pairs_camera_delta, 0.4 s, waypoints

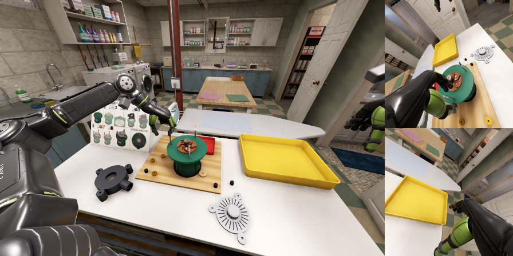R 470 21 361, 0 84 54, 50 -47 73, 96, tips 15 -12 123, 21 106 124, 4 106 125, -13 107 122, -28 104 102. L -124 19 541, -1 84 54, -99 7 -13, 36, tips 15 -21 125, 23 -73 126, 6 -72 125, -10 -40 66, -21 -39 60. Base. Camera 1424, 0 -84 -55

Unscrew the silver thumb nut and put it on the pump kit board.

R: position x=+1 y=+0 z=+0 rotation rx=+0.0 ry=+0.0 rz=+0.1 | L: position x=+94 y=+2 z=+28 rotation rx=+0.2 ry=+23.1 rz=+15.2 grip=+1 thumb thumb_x=+0 thumb_y=+1 thumb_z=+0 index index_x=+0 index_y=+0 index_z=+0 middle middle_x=+0 middle_y=+0 middle_z=+0 ring ring_x=+0 ring_y=+0 ring_z=+0 little little_x=+0 little_y=+0 little_z=+0 | base forward=+0 left=+0 turn_left=+0.0
